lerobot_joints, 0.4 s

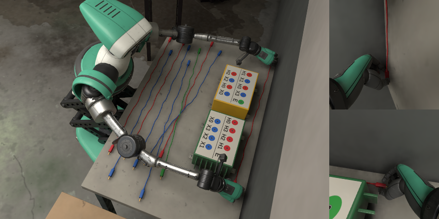R joints 91 34 -43 40 74 -59 13, 798 -328 17, 9 49 -87, 98 -19 0, 10, tips 15 29 124, 15 64 126, 6 44 74, -10 40 66, -21 39 60. L joints 85 39 -46 49 38 -37 -38, 832 461 14, 45 62 -64, -85 53 -8, 10, tips 15 -29 124, 15 -64 126, 6 -44 74, -10 -40 66, -21 -39 59. Torso joints 102. Base. Camera 667 -858 1209, -19 54 -82, 94 35 1
{"right_j1.pos": 91.4, "right_j2.pos": 34.2, "right_j3.pos": -42.9, "right_j4.pos": 39.8, "right_j5.pos": 73.7, "right_j6.pos": -59.2, "right_j7.pos": 12.9, "right_grip.pos": 10, "right_thumb_x.pos": 15.3, "right_thumb_y.pos": 29.2, "right_thumb_z.pos": 124.0, "right_index_x.pos": 15.4, "right_index_y.pos": 63.8, "right_index_z.pos": 125.5, "right_middle_x.pos": 6.2, "right_middle_y.pos": 43.6, "right_middle_z.pos": 74.2, "right_ring_x.pos": -9.9, "right_ring_y.pos": 40.3, "right_ring_z.pos": 66.1, "right_little_x.pos": -21.3, "right_little_y.pos": 39.2, "right_little_z.pos": 59.6, "left_j1.pos": 85.0, "left_j2.pos": 38.5, "left_j3.pos": -46.1, "left_j4.pos": 49.4, "left_j5.pos": 38.3, "left_j6.pos": -37.4, "left_j7.pos": -38.0, "left_grip.pos": 10, "left_thumb_x.pos": 14.8, "left_thumb_y.pos": -29.4, "left_thumb_z.pos": 124.4, "left_index_x.pos": 15.4, "left_index_y.pos": -64.3, "left_index_z.pos": 125.5, "left_middle_x.pos": 6.4, "left_middle_y.pos": -43.7, "left_middle_z.pos": 74.2, "left_ring_x.pos": -9.6, "left_ring_y.pos": -40.4, "left_ring_z.pos": 65.8, "left_little_x.pos": -21.4, "left_little_y.pos": -39.1, "left_little_z.pos": 59.5, "t1.pos": 101.6, "forward.pos": 0.0, "left.pos": 0.0, "turn_left.pos": 0.0}

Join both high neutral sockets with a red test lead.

{"right_j1.pos": 91.3, "right_j2.pos": 34.4, "right_j3.pos": -42.9, "right_j4.pos": 40.1, "right_j5.pos": 73.7, "right_j6.pos": -59.3, "right_j7.pos": 13.0, "right_grip.pos": 0, "right_thumb_x.pos": 15.4, "right_thumb_y.pos": 35.8, "right_thumb_z.pos": 124.1, "right_index_x.pos": 16.2, "right_index_y.pos": 54.4, "right_index_z.pos": 125.7, "right_middle_x.pos": 6.1, "right_middle_y.pos": 43.5, "right_middle_z.pos": 73.9, "right_ring_x.pos": -9.9, "right_ring_y.pos": 40.4, "right_ring_z.pos": 65.8, "right_little_x.pos": -21.0, "right_little_y.pos": 39.2, "right_little_z.pos": 59.7, "left_j1.pos": 85.0, "left_j2.pos": 38.5, "left_j3.pos": -46.1, "left_j4.pos": 49.3, "left_j5.pos": 38.3, "left_j6.pos": -37.4, "left_j7.pos": -38.0, "left_grip.pos": 1, "left_thumb_x.pos": 14.8, "left_thumb_y.pos": -35.4, "left_thumb_z.pos": 124.4, "left_index_x.pos": 15.3, "left_index_y.pos": -58.6, "left_index_z.pos": 124.8, "left_middle_x.pos": 5.6, "left_middle_y.pos": -43.7, "left_middle_z.pos": 73.4, "left_ring_x.pos": -9.7, "left_ring_y.pos": -40.4, "left_ring_z.pos": 65.9, "left_little_x.pos": -21.3, "left_little_y.pos": -39.1, "left_little_z.pos": 59.6, "t1.pos": 101.6, "forward.pos": 0.2, "left.pos": 0.0, "turn_left.pos": 0.0}
